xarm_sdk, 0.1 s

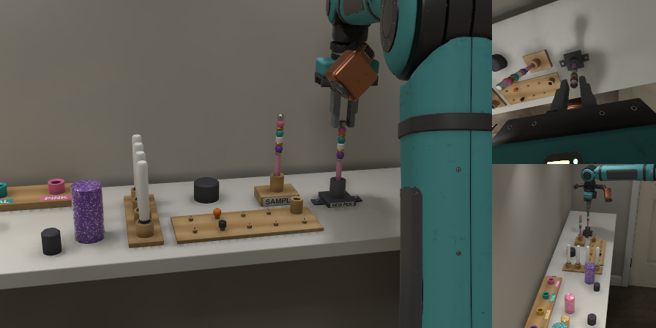R 821 -122 931, 0 0 -100, 4 -100 0, 21. Camera -273 253 1256, 93 -16 -34, -16 -99 2
arm.set_servo_cartesian([820.7, -121.8, 931.5, -179.8, 0.0, 2.4])
arm.set_gripper_position(161)

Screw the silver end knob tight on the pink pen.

arm.set_servo_cartesian([820.7, -121.8, 931.2, -179.8, 0.0, 2.4])
arm.set_gripper_position(191)
